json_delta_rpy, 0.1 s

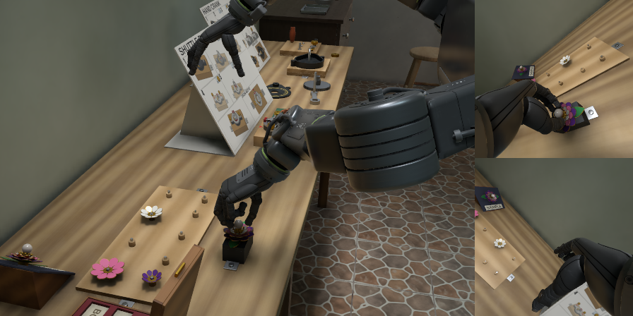R 566 -56 270, 0 0 -100, 100 0 0, 81, tips 13 -10 103, 18 89 104, 3 90 105, -11 90 102, -24 88 86. L 484 170 69, -1 -1 -100, -99 -14 1, 18, tips 12 -24 104, 20 -54 105, 5 -55 105, -8 -34 55, -18 -33 49. Base. Camera 375 938 582, 13 -88 -45, -99 -15 1

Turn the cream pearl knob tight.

{"left": {"position": {"x": 0.3, "y": -0.6, "z": -0.6}, "rotation": {"roll": -0.1, "pitch": 0.1, "yaw": 11.4}, "ring": {"ring_x": 0.0, "ring_y": -0.2, "ring_z": 1.5}}}
